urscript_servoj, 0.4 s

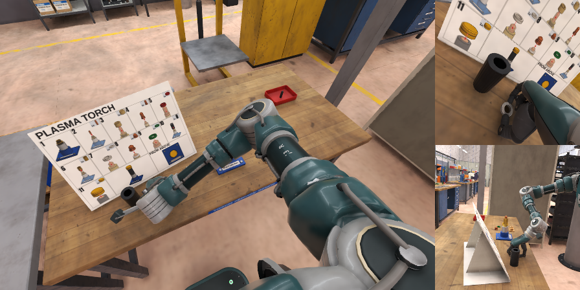R joints 70 18 -115 107 23 -78 111, 444 51 -1, 0 -1 -100, 100 -1 0, 14, tips 17 26 107, 18 66 108, 6 45 64, -10 41 58, -22 41 52. Torso joints 765. Base. Head -24 53. Camera 122 -31 659, 55 -24 -80, -40 -92 0
servoj([1.2183, 0.3116, -2.0068, 1.8632, 0.4030, -1.3692, 1.9309])
rq_move(217)
set_thumb([0.017, 0.026, 0.107])
set_index([0.018, 0.066, 0.108])
set_middle([0.006, 0.045, 0.064])
set_ring([-0.010, 0.041, 0.058])
set_little([-0.022, 0.041, 0.052])
set_torso([0.765])
set_base([0.000, 0.000, 0.0000])
set_head([-0.4132, 0.9184])

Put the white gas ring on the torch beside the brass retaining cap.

servoj([1.3333, 0.4888, -1.9974, 2.0256, 0.4545, -1.3478, 1.8738])
rq_move(255)
set_thumb([0.017, 0.030, 0.105])
set_index([0.019, 0.059, 0.106])
set_ring([-0.011, 0.042, 0.058])
set_little([-0.021, 0.041, 0.052])
set_base([0.000, 0.000, -0.0001])
